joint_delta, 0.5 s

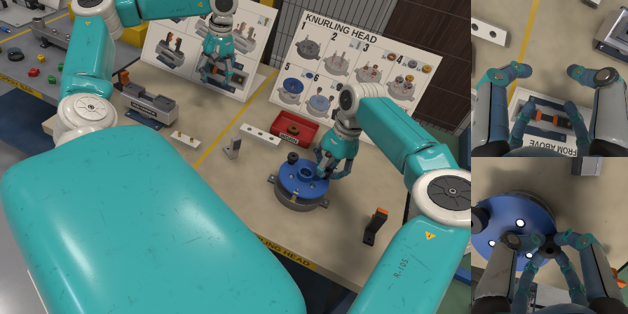R joints 109 20 -90 63 112 -83 151, 511 10 89, -1 -1 -100, 3 -100 1, 20, tips 0 -16 122, 16 0 123, 0 18 123, -17 0 122. L joints 80 82 -57 98 -78 101 -144, 458 400 153, 1 0 -100, -100 0 -1, 59, tips 0 36 123, 36 0 123, 0 -36 123, -37 0 123. Torso joints 363. Base. Camera -79 -217 681, 52 47 -72, 76 -64 13

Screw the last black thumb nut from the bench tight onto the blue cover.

R528583528576516460510519t500487500i513500500m500512500r487500500 L500499500500500500501501t500499500i500500500m500500500r500500500 B500500500
